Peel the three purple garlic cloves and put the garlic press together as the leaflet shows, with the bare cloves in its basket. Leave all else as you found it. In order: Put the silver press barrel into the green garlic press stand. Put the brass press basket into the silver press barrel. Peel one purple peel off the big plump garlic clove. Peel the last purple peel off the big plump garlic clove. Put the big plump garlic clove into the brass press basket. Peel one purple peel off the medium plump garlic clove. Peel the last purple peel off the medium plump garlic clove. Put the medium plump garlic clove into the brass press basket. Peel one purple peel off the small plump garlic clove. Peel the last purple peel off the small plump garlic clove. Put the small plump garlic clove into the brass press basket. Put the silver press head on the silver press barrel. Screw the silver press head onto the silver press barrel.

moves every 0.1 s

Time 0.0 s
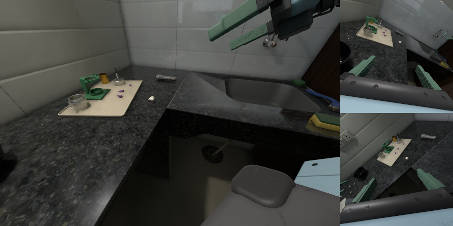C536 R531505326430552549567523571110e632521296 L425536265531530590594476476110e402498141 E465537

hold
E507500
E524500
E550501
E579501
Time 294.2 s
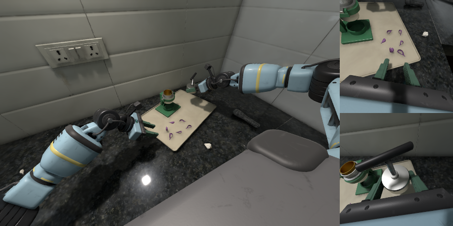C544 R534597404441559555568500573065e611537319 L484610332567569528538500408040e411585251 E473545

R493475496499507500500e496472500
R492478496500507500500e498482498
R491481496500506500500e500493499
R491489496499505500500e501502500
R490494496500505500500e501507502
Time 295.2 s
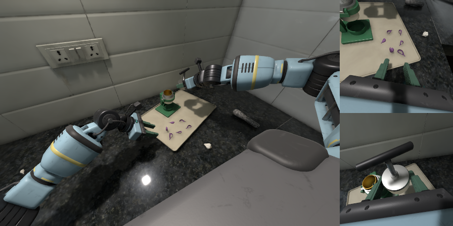C544 R521588398454559567582500557065e608534321 L484610332567569528538500408040e411585251 E473545

hold
R500500500500500500500
hold
hold
R489499495
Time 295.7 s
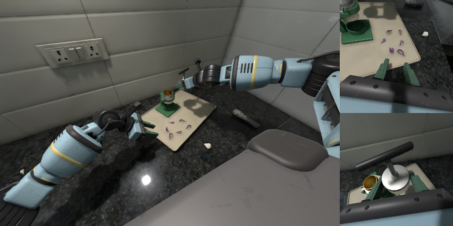C544 R520588398454559567582500557065e607534321 L484610332567569528538500408040e411585251 E473545

R477500490
R466501486e480498511
R461501484e474496513
R463501485e475500512
R471502488e480502509
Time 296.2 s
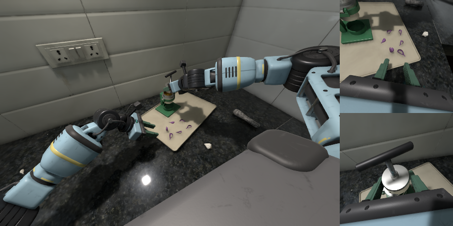C544 R502588391454559567582500557065e597533327 L484610332567569528538500408040e411585251 E473545

R484505493
R495509497
R500511500
R500508501
R500508500500499500500
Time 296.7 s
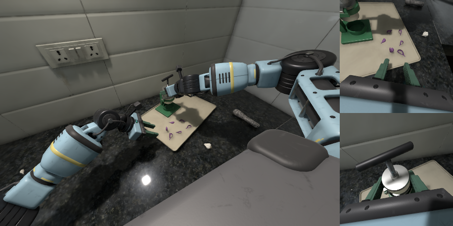C544 R499593390454559567582500557065e593536328 L484610332567569528538500408040e411585251 E473545

R500507499
R500505500
hold
R500502500
hold
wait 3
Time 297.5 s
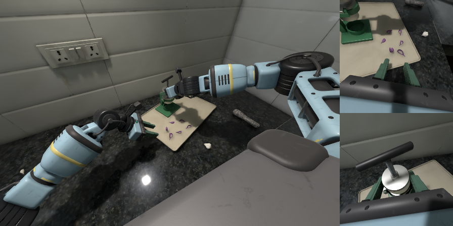C544 R499594390454558567582499557065e593537329 L484610332567569528538500408040e411585251 E473545

hold
hold
hold
hold
hold
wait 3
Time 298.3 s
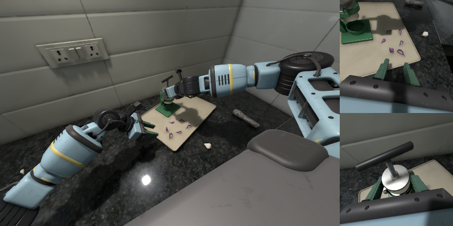C544 R499594390454558567582499557065e593537329 L484610332567569528538500408040e411585251 E473545

hold
hold
hold
hold
hold
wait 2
